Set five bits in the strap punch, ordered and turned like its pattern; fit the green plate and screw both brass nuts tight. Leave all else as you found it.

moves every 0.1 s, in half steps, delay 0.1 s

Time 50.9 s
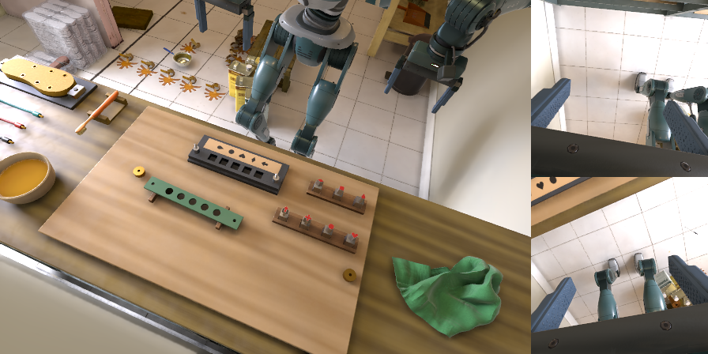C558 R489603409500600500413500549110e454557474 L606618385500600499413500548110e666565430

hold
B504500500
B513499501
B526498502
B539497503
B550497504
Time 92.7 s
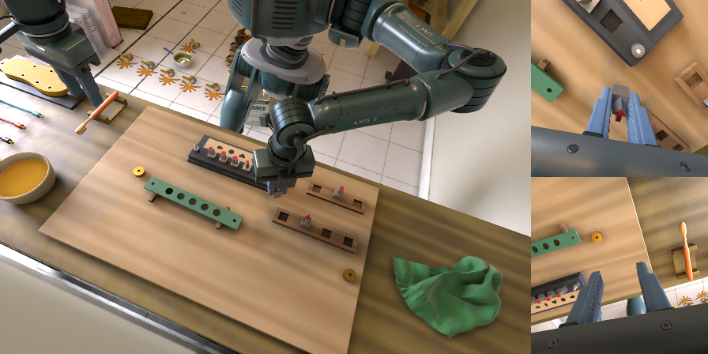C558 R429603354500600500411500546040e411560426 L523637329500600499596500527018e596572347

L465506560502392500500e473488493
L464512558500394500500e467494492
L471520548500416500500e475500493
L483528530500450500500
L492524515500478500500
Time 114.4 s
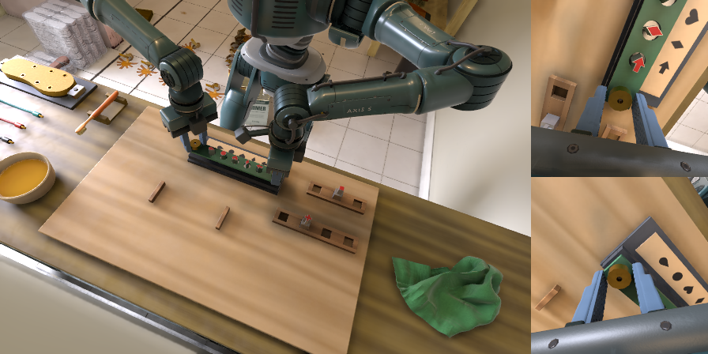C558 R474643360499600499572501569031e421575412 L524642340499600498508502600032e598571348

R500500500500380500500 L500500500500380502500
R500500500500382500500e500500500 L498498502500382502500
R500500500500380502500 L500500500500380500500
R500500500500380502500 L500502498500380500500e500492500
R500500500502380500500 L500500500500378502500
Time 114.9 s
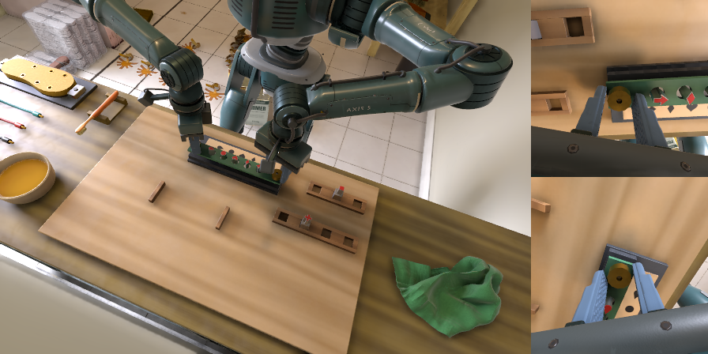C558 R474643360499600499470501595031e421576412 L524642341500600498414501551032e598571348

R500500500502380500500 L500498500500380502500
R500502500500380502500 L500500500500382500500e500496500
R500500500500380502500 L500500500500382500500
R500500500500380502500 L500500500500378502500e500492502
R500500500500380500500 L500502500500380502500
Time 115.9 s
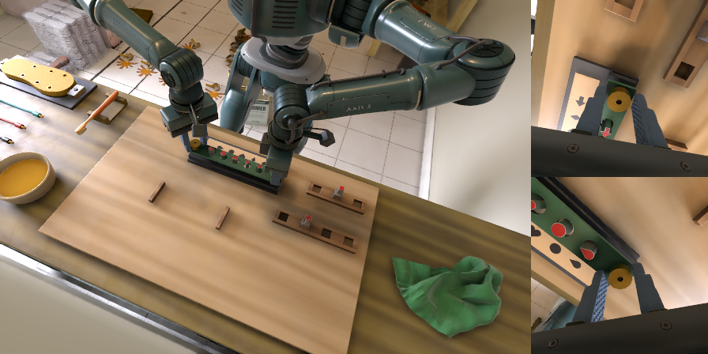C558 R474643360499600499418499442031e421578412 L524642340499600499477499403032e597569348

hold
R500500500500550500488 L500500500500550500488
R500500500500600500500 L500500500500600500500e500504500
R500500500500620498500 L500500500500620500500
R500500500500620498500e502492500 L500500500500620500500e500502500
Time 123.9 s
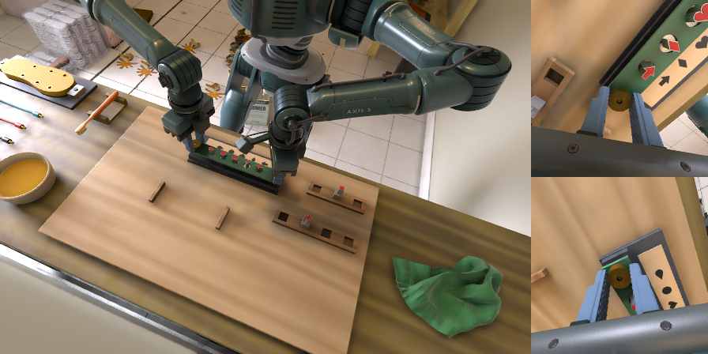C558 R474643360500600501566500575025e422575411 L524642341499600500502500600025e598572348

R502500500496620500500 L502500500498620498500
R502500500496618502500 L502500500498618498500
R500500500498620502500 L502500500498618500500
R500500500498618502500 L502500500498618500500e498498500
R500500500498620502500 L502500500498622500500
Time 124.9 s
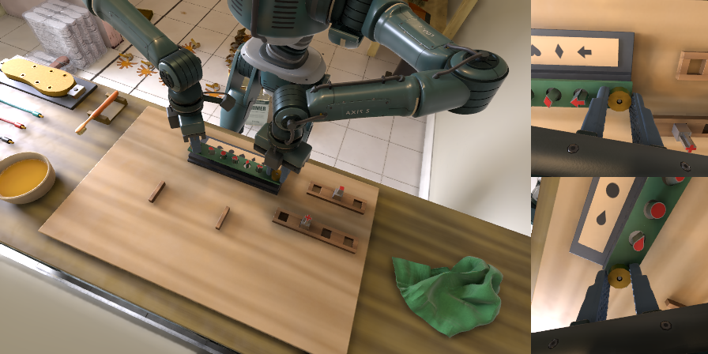C558 R474643360500600500518500402025e422571412 L524642341500600499578500438025e598573348

R500500500498610500500 L500500500498612500500e504496502
R500500500498572500500 L500500500498572500500
hold
L500500500498504500500
hold
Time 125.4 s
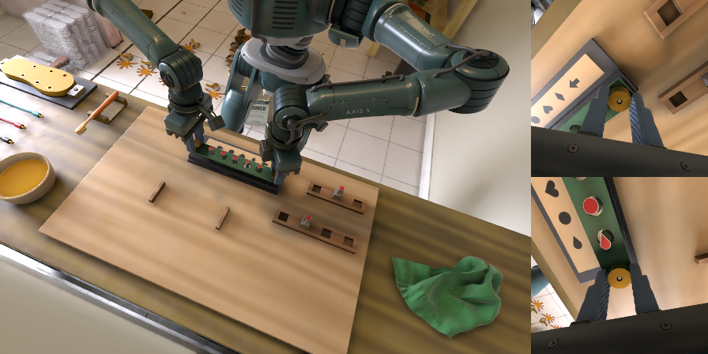C558 R474643360499600500455500410025e423569411 L524642341500600499525499403025e598573348

hold
R500500500498500500510 L500500500500500500510
R500500500498500500507 L500500500500500500506
hold
hold
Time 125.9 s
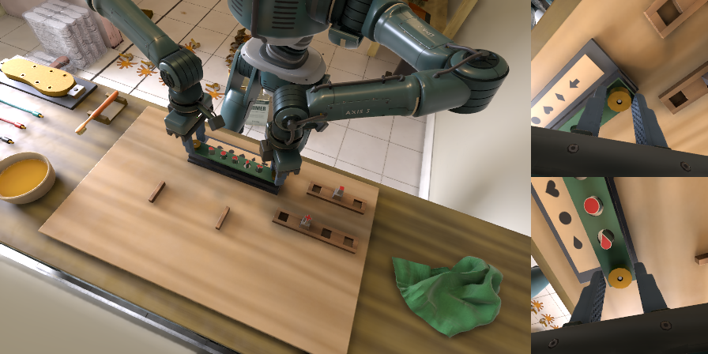C558 R474643360499600499455499410032e423569412 L524642341500600499524499403031e598573348

R500500500500492500500 L500500500498492500500
R500500500500454500500 L500500500498452500500
R500500500500412502500 L500500498500410502500
R500500500500392502500 L500500498500390502500e500500500
R500500500502388502500 L502500500500386500500
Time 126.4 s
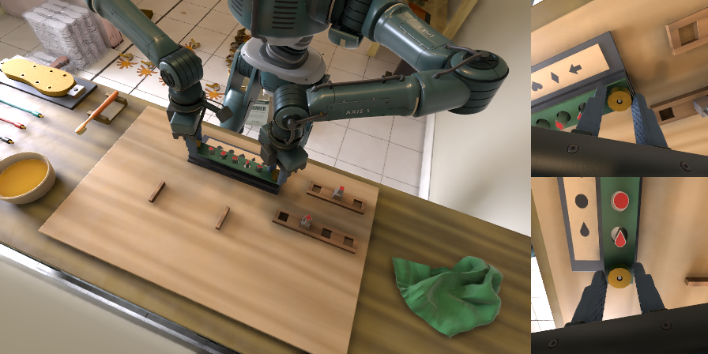C558 R474643360499600499498499400032e423570412 L524642340499600499564499423031e598573348

R500500500500388500500 L500500500500388500500e498494500
R500500500500386500500 L500500500500386502500
R498500500500388502500 L500500500500386500500
R500500500500390502500e500502500 L500500500500386500500e500492500
R502500500500388502500 L500500500500386500500
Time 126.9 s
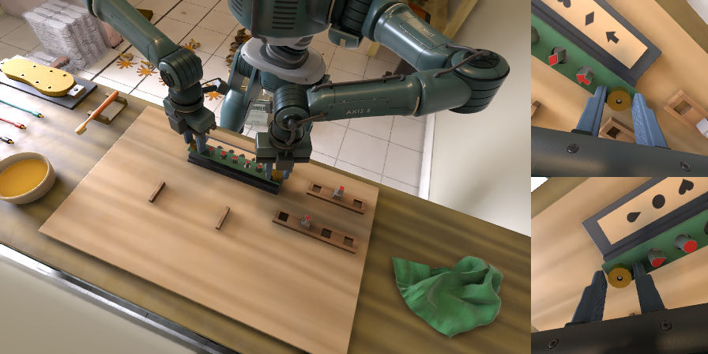C558 R474643360499600499585500448032e422573412 L524642341500600499598501518031e598573348

R502500500500388500500 L500500502500388500500
R500500500502386500500 L500500500500386502500
R498500500500388502500 L500500500500388502500e498496500
R500500500500388502500 L500500500500386500500
R500500500500388500500 L500500500500386500500
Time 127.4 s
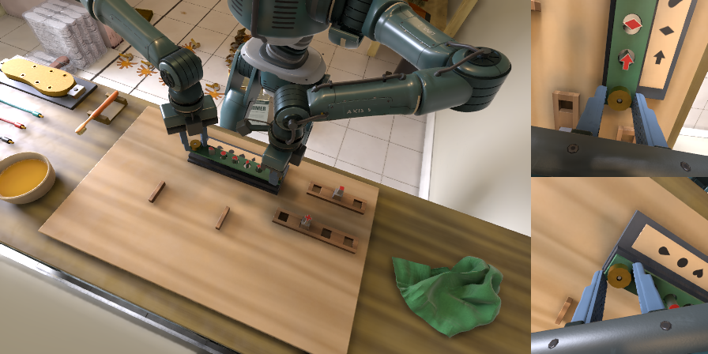C558 R474643360499600499588501548032e421574412 L525642341499600499533501594031e598572348

R500502500500388500500 L500500500500386500500e498496500
R500500500500388502500 L500500500500386502500
R500500500500388502500e502498498 L498500500500386502500e496496500
R500500500500388502500 L500502500500388500500
R500500500502388502500 L500500500500386500500
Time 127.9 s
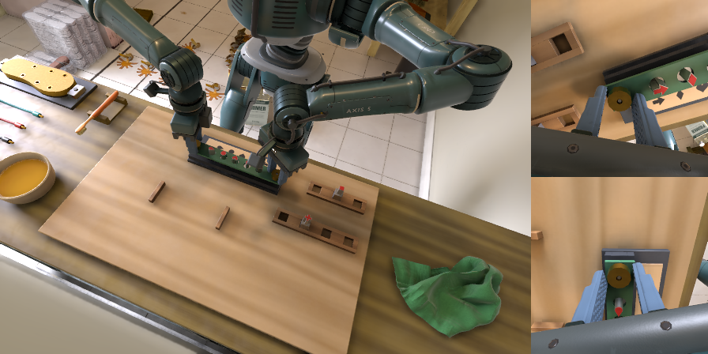C558 R474643360499600499503501600032e421576412 L524642341499600499434501575031e598571348

R500500500502386502500 L500500500500384502500e502494502
R500500500500388500500 L502500500500388502500
R500500500500388500500 L500500500500388500500
R500500500500390502500 L500500500500386500500e498494500
R500500500500388502500 L500500500500386500500
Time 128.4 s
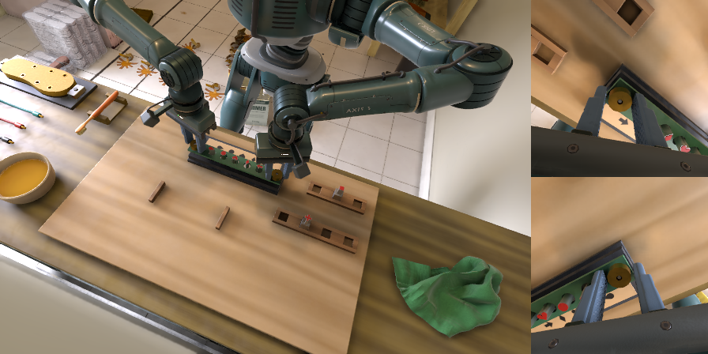C558 R474643360499600499415500552032e421577412 L524642341500600499402499479031e598571348

R500500500502388502500 L500498500500388502500
R500500500502394502500e502498500 L500500500500394502500e498496500
R502500500500434500500 L500502500500432500500
R500500500500476500500 L500500500500474500500
hold
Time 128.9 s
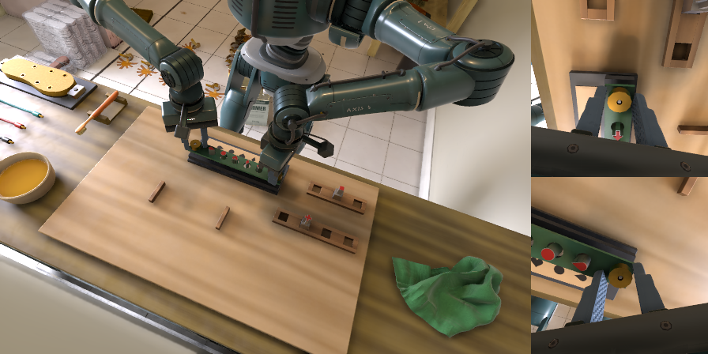C558 R474643360499600499403499474032e421578412 L524642341500600499449499414031e597569348

R500500500500500500500
R500500500500500500486 L500500500500502500487
hold
hold
hold
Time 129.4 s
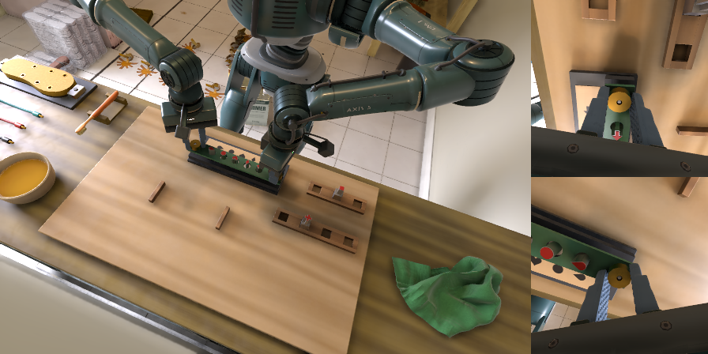C558 R474643360499600499404499474025e421578412 L524642340499600499449499414025e597569348

R502500500500508500500 L500500500500508500500
R502500500500540500500 L500500500500544500500
R500500500500574498490 L500500500500584500490
R500500500500590498500 L500500500500604500500e500502500
R500500500500592498500 L500500500500608498500
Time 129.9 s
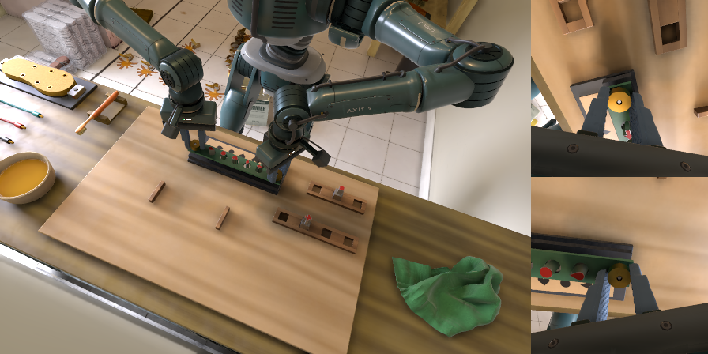C558 R474643360499600500401499511024e421578412 L524642340499600499418499442025e598570348

R500500500498592498500 L500500502500606498500
R500500500498594498500 L500500502500608498500e502500500
R500500500498594498500 L500500502500608498500
R500500500498596498500 L502500502498610498500
R500500500498594498500 L502500502498610498500e500500500
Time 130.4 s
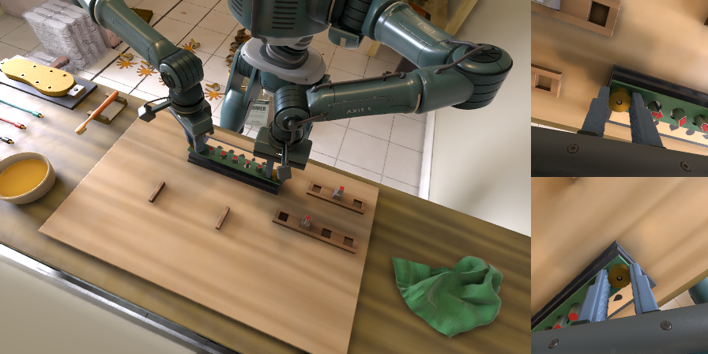C558 R474643360499600500444499583024e421577411 L524642340499600499407499538025e598571348

R500500500496592498500 L502500502498608498500
R500500500496594498500e498490502 L502500502498608498500
R500500500496594498500 L502500500498608498500
R500500500496594498500 L502500500498610498500e500500500
R500500500496596500500 L502500500498610498500
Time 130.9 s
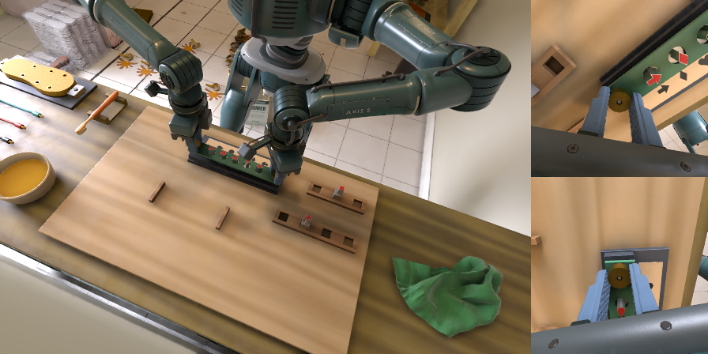C558 R474643360499600501527499596024e422576411 L524642341499600500482500598025e598572348

R500500500496596500500 L502500500498610498500
R500500500496592500500 L502500500498606498500e502498500
R500500500496594500500 L502500500498610498500
R500500500496596502500 L502500498498610500500
R500502500496596502500 L502500498498610500500e500502500
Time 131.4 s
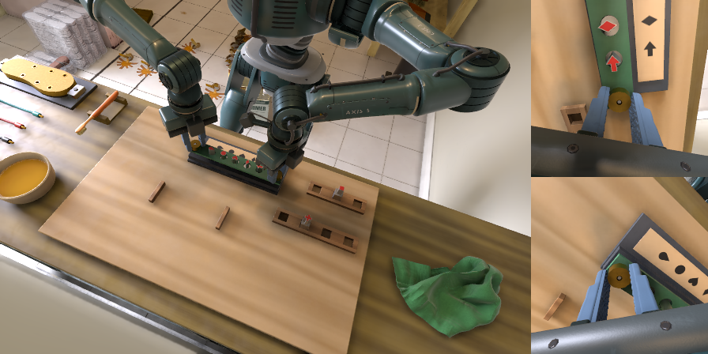C558 R474643360500600501591499541024e422575411 L524642341500600500573500568025e598572348

R500502500496594502500 L502500498498608500500
R500502500496582502500 L502500498498594500500
R500502500498566502500 L502500498498578500500e504498502
R500502500498548502500 L502500498498554500500
R500500500498532502500 L502500498498536500500
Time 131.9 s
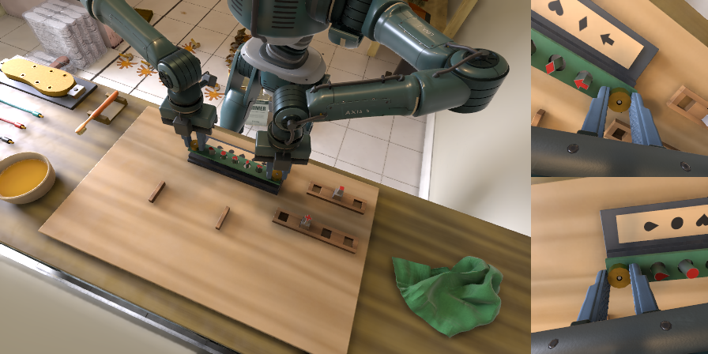C558 R474643360500600500596500472024e422574412 L524642341500600499600500493025e598573348

R500500500498526502500 L500500498498530500500
R500500500500496500500 L500500500500496500500
R500500500500488500500
hold
hold
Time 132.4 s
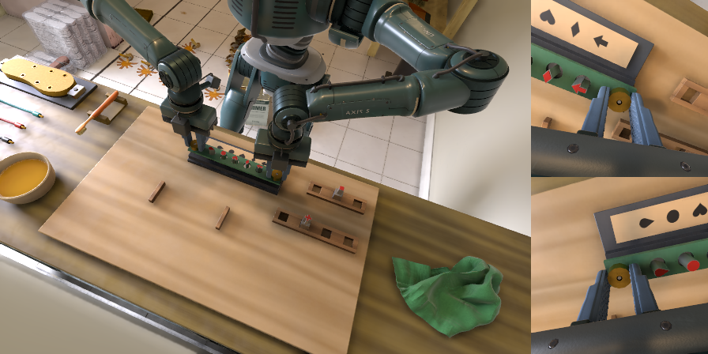C558 R474643360500600500593500464024e421574412 L524642341500600499599500484025e598573348

hold
R500500500500496500513 L500500500500494500513
hold
hold
hold
R500496500 L500496500
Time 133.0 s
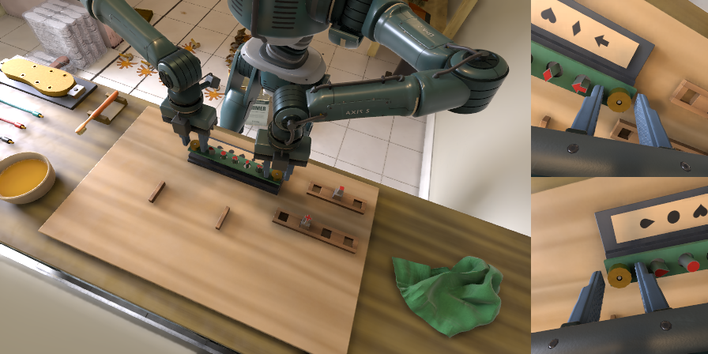C558 R474643360500600500594500466037e421574412 L524642341500600499599500487038e598573348

R500480500 L500480500
R498456502 L504458500
R492428515 L518428502
R481408530 L535408504e539466524
R472416550 L553418508
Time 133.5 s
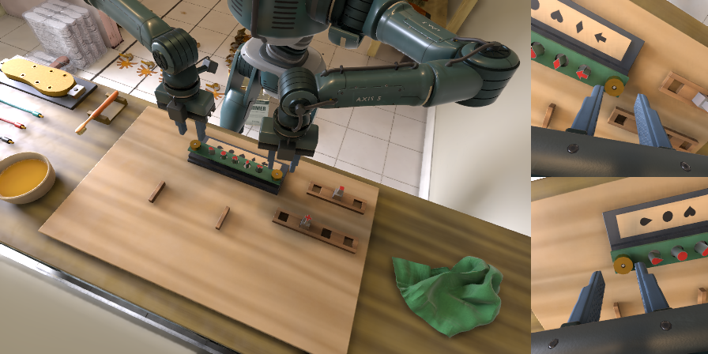C558 R473632362500600499594500466037e420569414 L527631341500600499599500487038e601570349

R464438558 L565438509
R469460548 L557460507
R480474533 L539474506
R490488515 L518488502
hold
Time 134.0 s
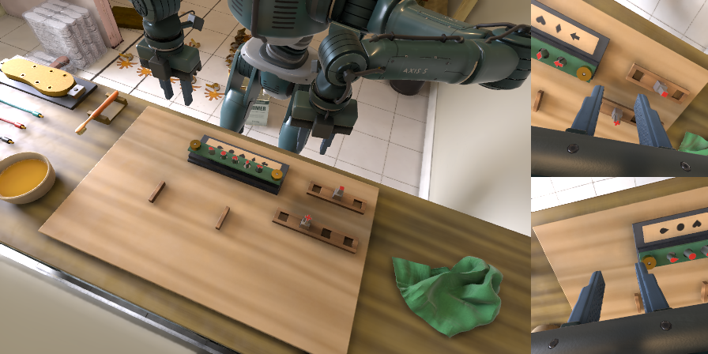C558 R466619374500600499594499466037e411562425 L540617343500600499599500487038e614568357

R500500500
hold
hold
hold
hold
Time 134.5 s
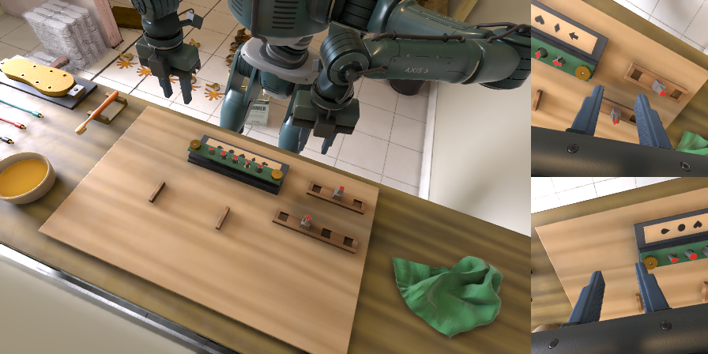C558 R466618374500600500594500466037e411562425 L541617343500600499599500487038e614568357

hold
hold
hold
hold
hold
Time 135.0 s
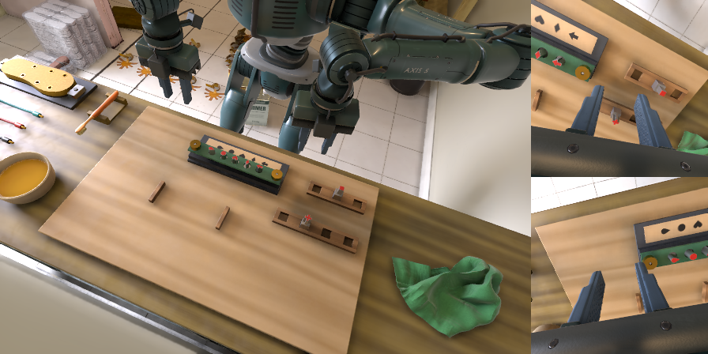C558 R466618374500600500594500466037e411562425 L541617343500600499599500487038e614568357

done
